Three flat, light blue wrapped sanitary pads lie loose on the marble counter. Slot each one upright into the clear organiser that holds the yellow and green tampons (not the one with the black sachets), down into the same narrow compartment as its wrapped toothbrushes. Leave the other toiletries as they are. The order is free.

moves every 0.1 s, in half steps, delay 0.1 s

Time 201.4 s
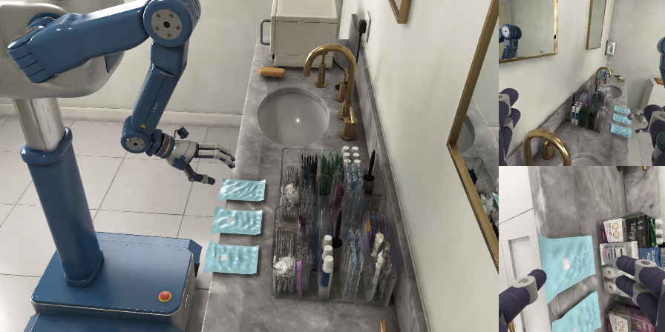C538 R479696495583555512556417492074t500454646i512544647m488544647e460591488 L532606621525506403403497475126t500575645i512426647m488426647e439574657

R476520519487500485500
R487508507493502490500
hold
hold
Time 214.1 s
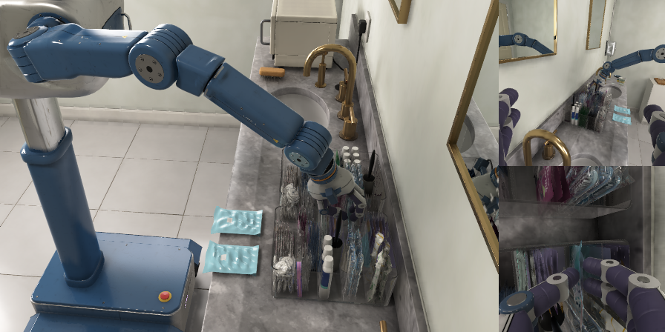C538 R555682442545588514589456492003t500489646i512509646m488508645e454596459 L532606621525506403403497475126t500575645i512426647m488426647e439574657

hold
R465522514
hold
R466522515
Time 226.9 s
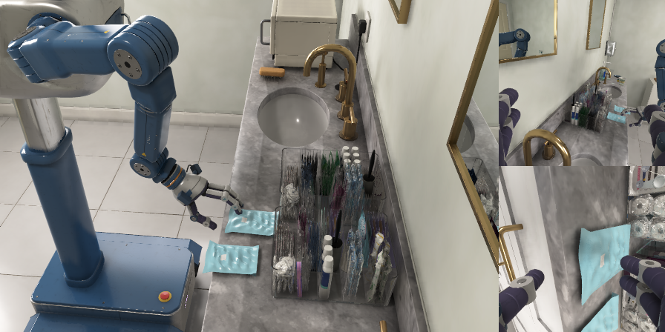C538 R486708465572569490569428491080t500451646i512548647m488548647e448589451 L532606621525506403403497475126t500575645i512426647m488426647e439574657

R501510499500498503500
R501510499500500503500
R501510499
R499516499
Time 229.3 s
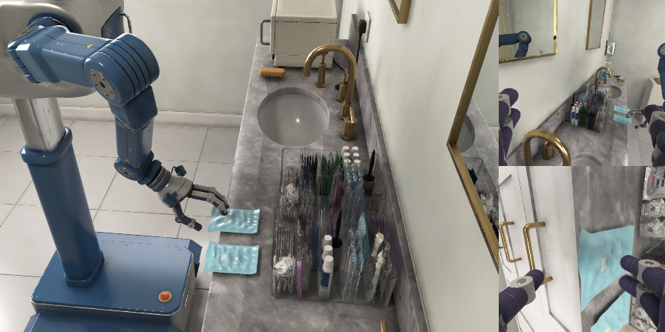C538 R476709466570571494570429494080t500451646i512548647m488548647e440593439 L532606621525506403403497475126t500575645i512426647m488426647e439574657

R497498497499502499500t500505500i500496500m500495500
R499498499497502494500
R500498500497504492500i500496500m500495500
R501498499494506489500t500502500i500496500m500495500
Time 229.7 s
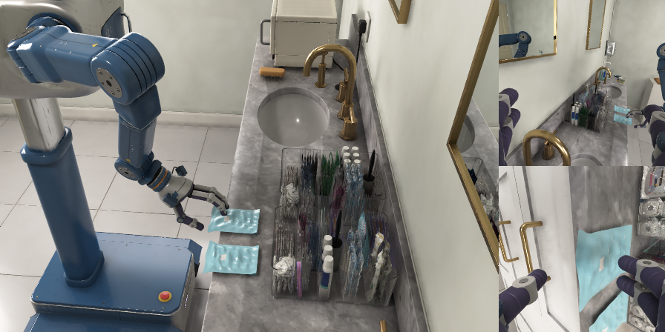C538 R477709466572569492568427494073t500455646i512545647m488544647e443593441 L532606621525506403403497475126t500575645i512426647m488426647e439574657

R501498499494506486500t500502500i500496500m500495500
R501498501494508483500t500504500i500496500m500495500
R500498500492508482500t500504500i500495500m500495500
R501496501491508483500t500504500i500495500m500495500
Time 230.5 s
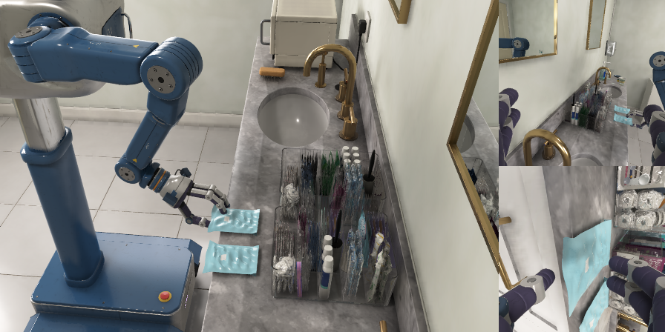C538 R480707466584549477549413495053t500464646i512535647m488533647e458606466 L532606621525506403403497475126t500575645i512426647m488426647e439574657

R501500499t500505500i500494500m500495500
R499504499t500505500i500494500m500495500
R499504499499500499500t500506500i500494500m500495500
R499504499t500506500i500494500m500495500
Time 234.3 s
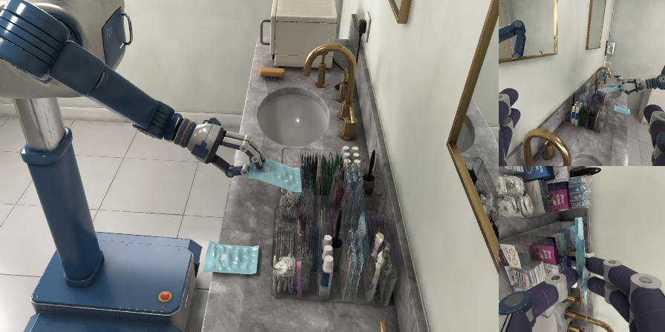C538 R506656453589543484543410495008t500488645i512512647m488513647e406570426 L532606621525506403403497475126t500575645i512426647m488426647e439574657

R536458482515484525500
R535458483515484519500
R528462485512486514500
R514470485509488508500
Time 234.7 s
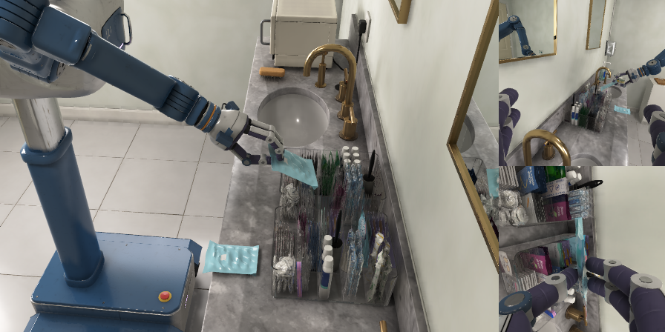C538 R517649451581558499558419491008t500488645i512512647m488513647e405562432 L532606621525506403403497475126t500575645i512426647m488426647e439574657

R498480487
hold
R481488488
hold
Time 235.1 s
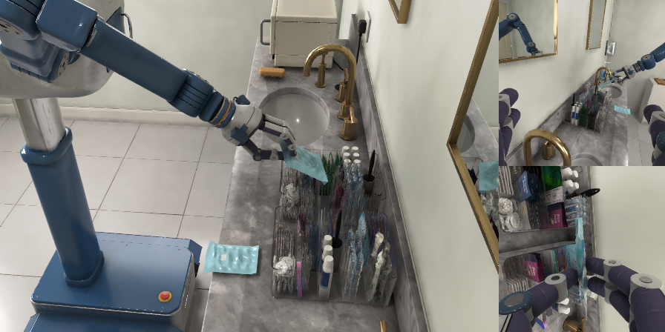C538 R520647451580560504561421492008t500488645i512512647m488513647e406561433 L532606621525506403403497475126t500575645i512426647m488426647e439574657

hold
R487488485500498500500
R499488477499498504500
R516488471499496510500
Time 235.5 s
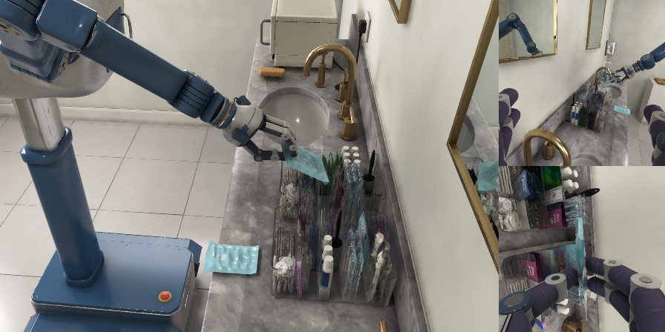C538 R521647450579561505561421492008t500488645i512512647m488513647e406561433 L532606621525506403403497475126t500575645i512426647m488426647e439574657

R530484471500490514500
R538482483496484521500
R538482489497492527500
R525482496498500520500
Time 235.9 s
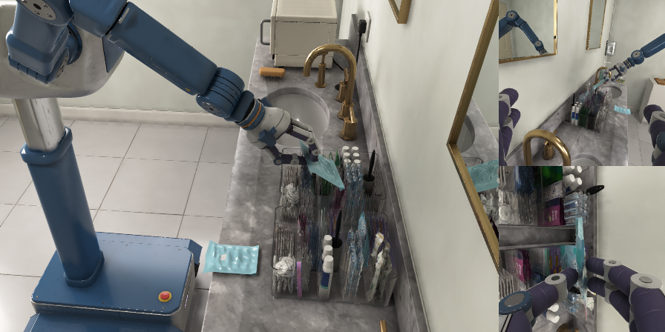C538 R532647447570571510571430499008t500488645i512512647m488513647e418558442 L532606621525506403403497475126t500575645i512426647m488426647e439574657

R513486504499500510500
R499492501
hold
hold
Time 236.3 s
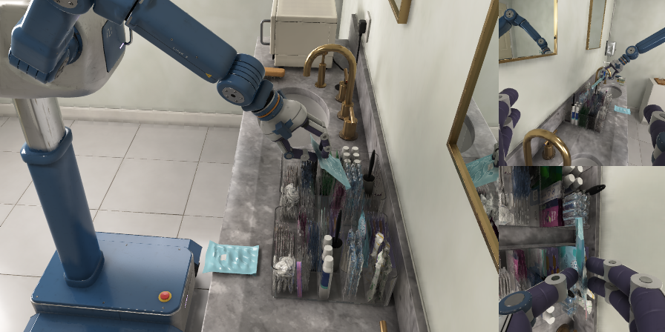C538 R535646448565575510576435500008t500488645i512512647m488513647e424557450 L532606621525506403403497475126t500575645i512426647m488426647e439574657

hold
R497496497499502507500
R501494499495504514500
R511492497489510523500
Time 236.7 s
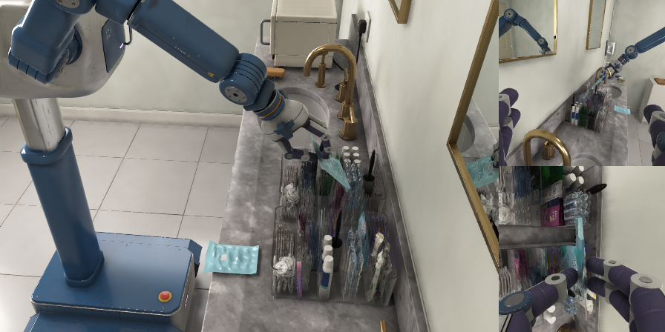C538 R536646448563577509578437499008t500488645i512512647m488513647e425557451 L532606621525506403403497475126t500575645i512426647m488426647e439574657

R520492497485514527500
R527494495482514530500
R531494493482516530500
R532496492484516529500
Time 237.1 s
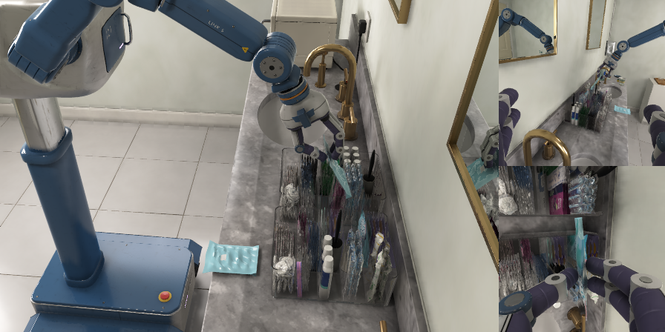C538 R542645447545589495589455498008t500488645i512512647m488513647e435558462 L532606621525506403403497475126t500575645i512426647m488426647e439574657

R521508495485514530500
R503518500488510527500
R490518502491508521500
R479520505496504513500
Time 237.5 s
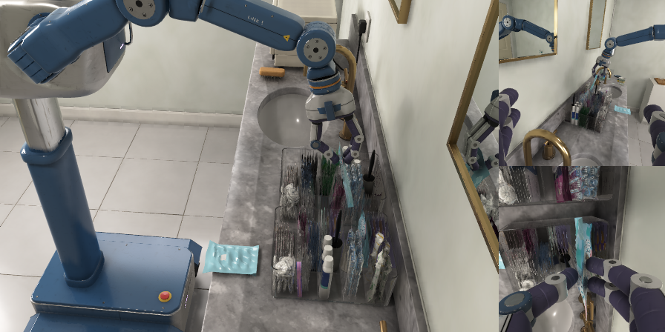C538 R548646446525595482596474492008t500488645i512512647m488513647e450573473 L532606621525506403403497475126t500575645i512426647m488426647e439574657

hold
hold
R469522504
R469526504
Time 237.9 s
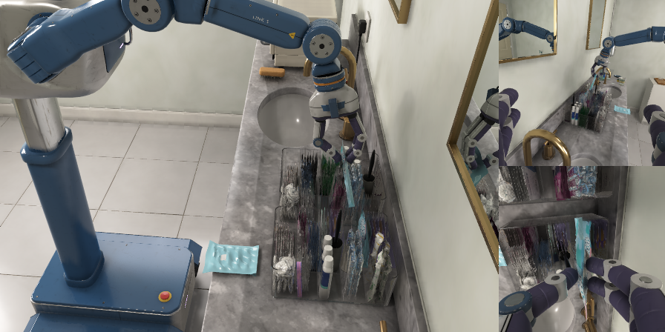C538 R549645446525595481596473492008t500488645i512512647m488513647e451574473 L532606621525506403403497475126t500575645i512426647m488426647e439574657

R472538501
R473552497500500508500
R473564491
R473570488
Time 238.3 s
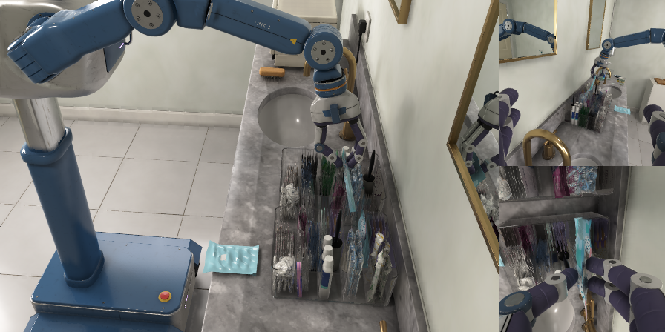C538 R550650444524595481596474492008t500488645i512512647m488513647e452577472 L532606621525506403403497475126t500575645i512426647m488426647e439574657

R471566487502498507500
R467560488500498506500t500509496i500490496m500491496
R467558494502500504500
R469562501
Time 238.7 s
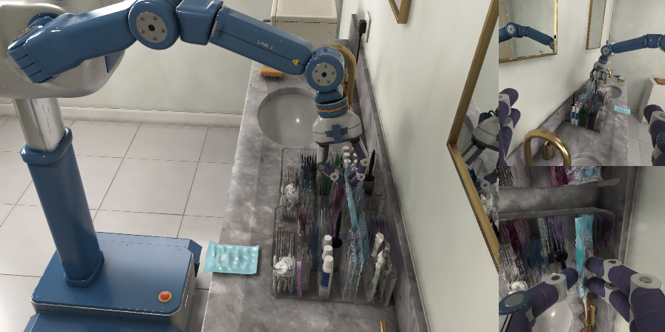C538 R551657440526595481596472493008t500487646i512512647m488512646e454582470 L532606621525506403403497475126t500575645i512426647m488426647e439574657

R470568505502500504500
R468572508
R469578509502500504500
R471580511500500503500
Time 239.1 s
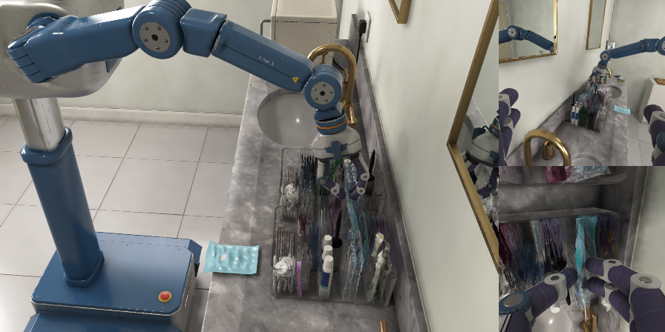C538 R553667439528594481595470493008t500487646i512512647m488512646e455587469 L532606621525506403403497475126t500575645i512426647m488426647e439574657

R469580509500498503500
R471576508500498503500
R469568509500498503500
R468562508501498501500
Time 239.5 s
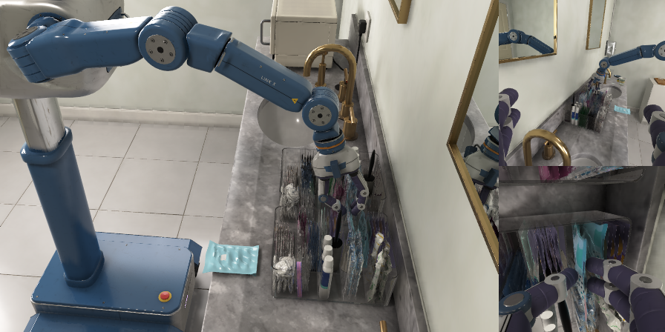C538 R554678439532593480594467495007t500487645i512512647m488512646e457593470 L532606621525506403403497475126t500575645i512426647m488426647e439574657

R468552508
R465540508502498504500
R462534508
hold
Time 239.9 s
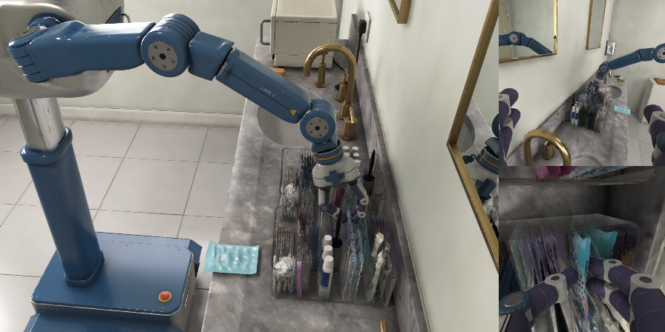C538 R555682439535592481593464496007t500488645i512512647m488512646e458595469 L532606621525506403403497475126t500575645i512426647m488426647e439574657

hold
hold
hold
R461524510
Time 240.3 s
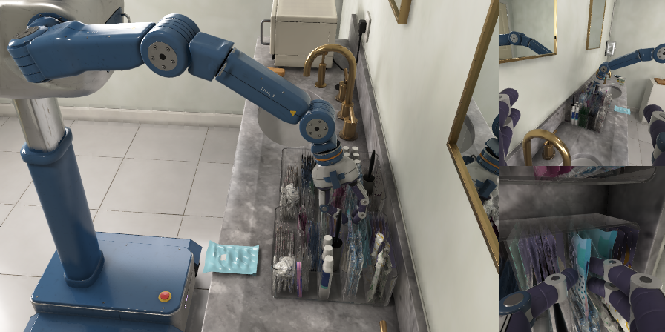C538 R555682439535592481593464496007t500488645i512512647m488513646e458595469 L532606621525506403403497475126t500575645i512426647m488426647e439574657

R462522511
hold
R461526510
hold
hold
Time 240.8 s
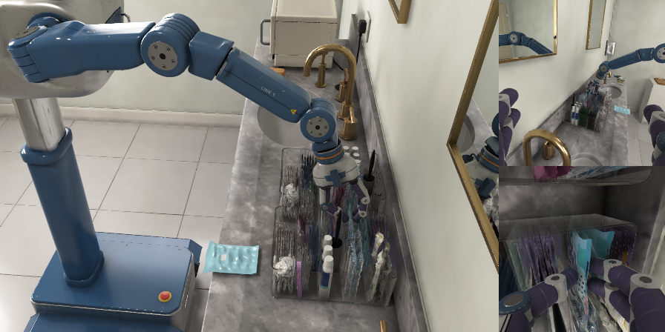C538 R556681439535592481593464496008t500488645i512512648m488513646e458595469 L532606621525506403403497475126t500575645i512426647m488426647e439574657

Rt500506498i500492497m500494498
Rt500502499i500498499m500498499
Rt500499500i500501500m500501500
Rt500497500i500503500m500503500
Rt500495500i500505500m500505500
hold
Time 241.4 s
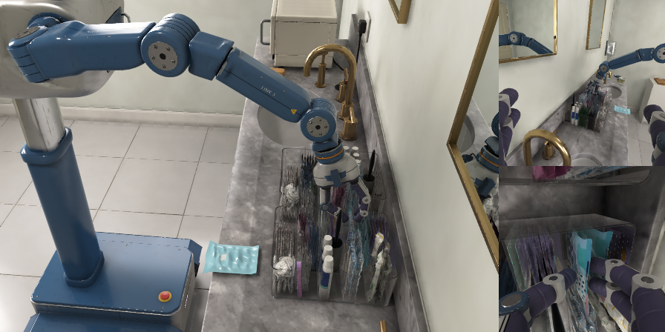C538 R556681439535592481593463496014t500485645i512515648m488516647e458595469 L532606621525506403403497475126t500575645i512426647m488426647e439574657

Ri500504499m500502500
Ri500502499
R459528508t500499500
R465520505500500500500
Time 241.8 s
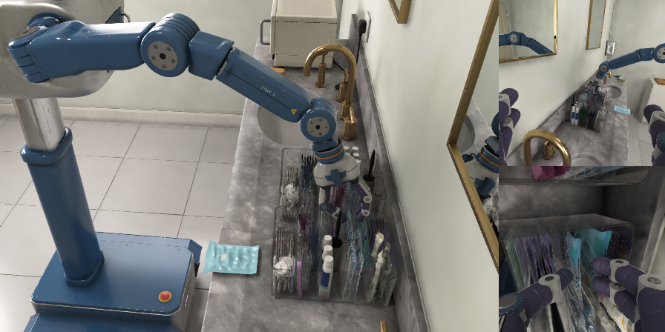C538 R556681439535591480593463496019t500482645i512519647m488518647e458595469 L532606621525506403403497475126t500575645i512426647m488426647e439574657

R469510507498500490500i500499500
R475502504498502484500
R484498502498502484500
R490502502500500489500
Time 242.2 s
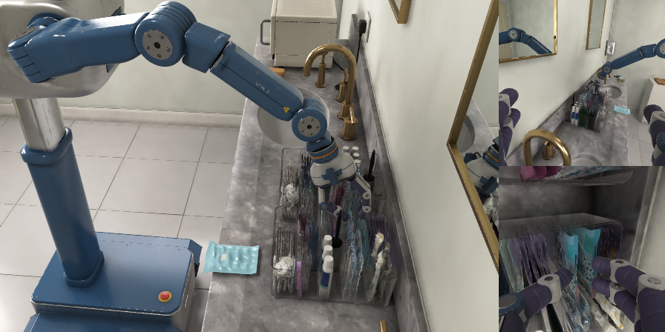C538 R557679439547586479587451497020t500481645i512518647m488518647e455588468 L532606621525506403403497475126t500575645i512426647m488426647e439574657

R493506502
R492510500
R489508503
R482496505
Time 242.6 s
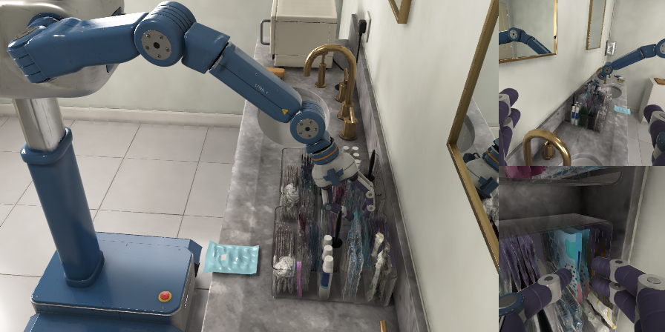C538 R560678439550584479586449497019t500481645i512518647m488518647e456589468 L532606621525506403403497475126t500575645i512426647m488426647e439574657

R475484504
R470470502500502503500
R465460502501500501500
R445458506510496498500
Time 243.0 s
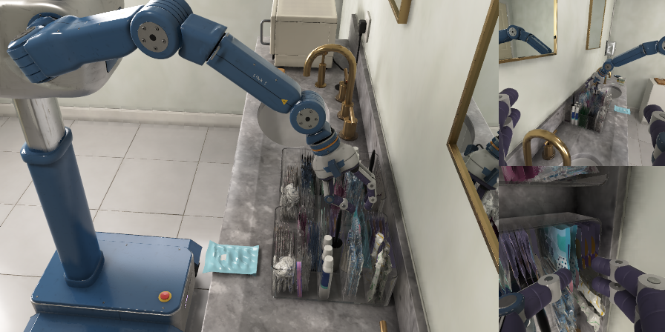C538 R558670439551584480585448497019t500481645i512518647m488518647e453582468 L532606621525506403403497475126t500575645i512426647m488426647e439574657

R421460514517492497500
R410462514518490495500
R414462509518492495500
R427470505515494495500
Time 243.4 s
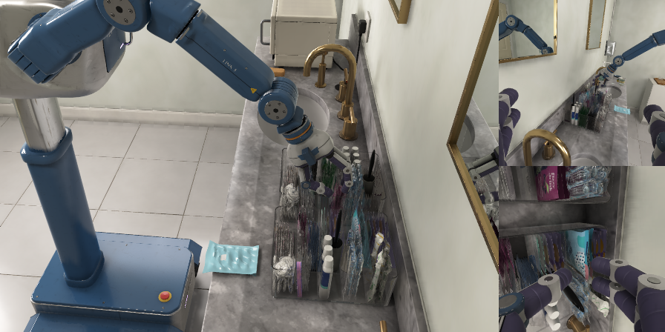C538 R542662443555583495583445496019t500481645i512518647m488518647e439566459 L532606621525506403403497475126t500575645i512426647m488426647e439574657

R446480504511494497500
R470492499
hold
hold
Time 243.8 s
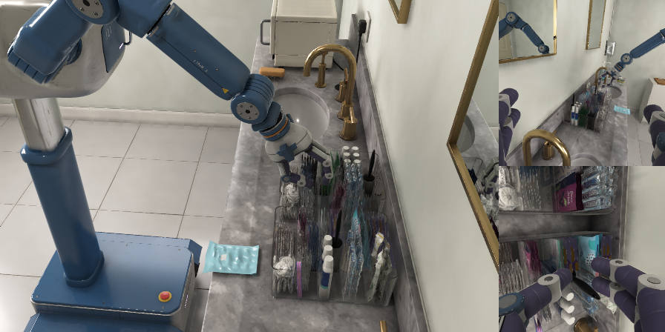C538 R536660444556583501582444496019t500481645i512518647m488518647e433562454 L532606621525506403403497475126t500575645i512426647m488426647e439574657

R491496497
hold
hold
R489498497
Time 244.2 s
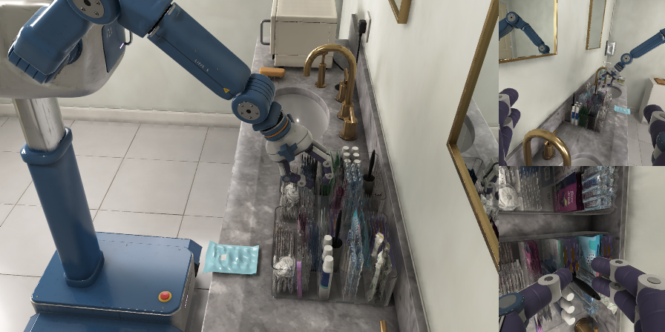C538 R536660444556583501583444496019t500481645i512518647m488518647e433562454 L532606621525506403403497475126t500575645i512426647m488426647e439574657

R489498497
R490498496
hold
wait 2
R487498496
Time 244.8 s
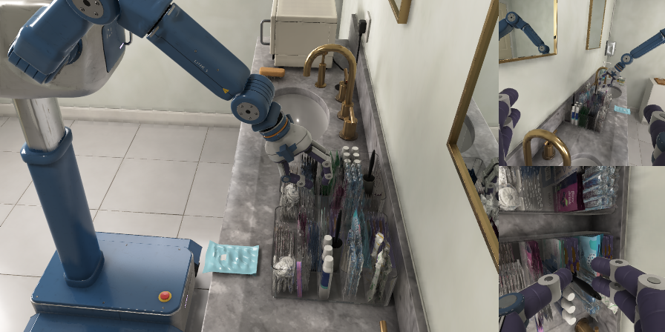C538 R536660444556583501583444496019t500481645i512518647m488518647e433562454 L532606621525506403403497475126t500575645i512426647m488426647e439574657

R476500494501502496500
R459500491505504489500
R438498493509504484500
R421490499518510475500
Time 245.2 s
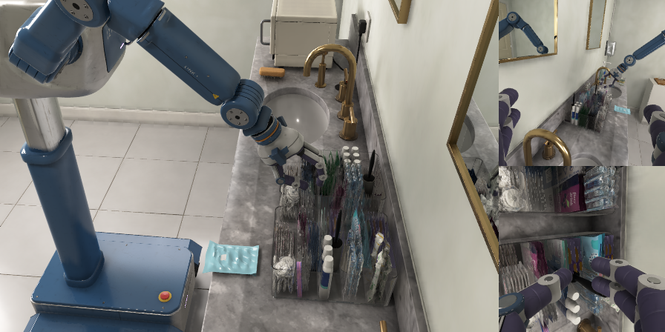C538 R532661444561579503579439493019t500481645i512518647m488518647e430562450 L532607621525506403403497475126t500575645i512426647m488426647e439574657

R424488508509512473500
R427488516504512479500
R437480520505506486500
R459478514505502491500
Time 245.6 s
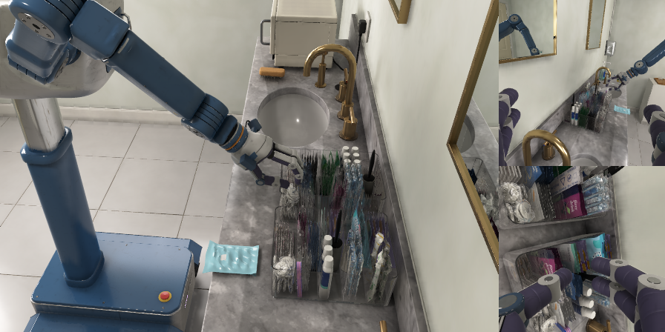C538 R521662448575567504566427482019t500481645i512518647m488518647e416564435 L532606621525506403403497475126t500575645i512426647m488426647e439574657

R475484501
hold
R483488492
hold
